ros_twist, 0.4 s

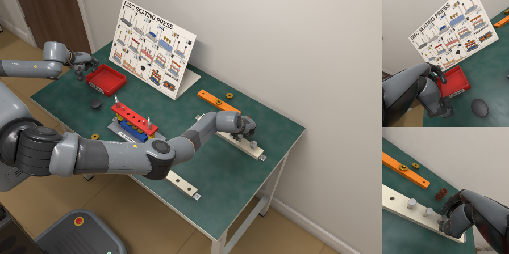R 737 -360 53, 0 0 -100, 100 -6 0, 19, tips 18 31 121, 25 67 123, 6 67 123, -13 40 65. L 490 259 144, 0 0 -100, -97 -26 0, 19, tips 17 -22 108, 26 -70 109, 6 -44 75, -13 -40 67. Base. Camera -29 -815 1222, 45 42 -79, 69 -73 0

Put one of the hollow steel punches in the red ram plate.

right_twist: {linear: {x: 0.000, y: 0.000, z: -0.002}, angular: {x: 0.00, y: 0.00, z: 0.00}}
right_gripper: {position: 0.029}
right_thumb: {thumb_x: -0.002, thumb_y: -0.019, thumb_z: 0.005}
right_index: {index_x: 0.000, index_y: 0.005, index_z: 0.003}
right_middle: {middle_x: 0.000, middle_y: 0.008, middle_z: 0.004}
right_ring: {ring_x: 0.000, ring_y: 0.000, ring_z: 0.005}
left_twist: {linear: {x: 0.000, y: 0.000, z: 0.000}, angular: {x: 0.00, y: 0.00, z: 0.00}}
left_gripper: {position: 0.019}
left_thumb: {thumb_x: 0.000, thumb_y: 0.000, thumb_z: 0.000}
left_index: {index_x: 0.000, index_y: 0.000, index_z: 0.000}
left_middle: {middle_x: 0.000, middle_y: 0.000, middle_z: 0.000}
left_ring: {ring_x: 0.000, ring_y: 0.000, ring_z: 0.000}
cmd_vel: {linear: {x: 0.000, y: 0.000}, angular: {z: 0.000}}
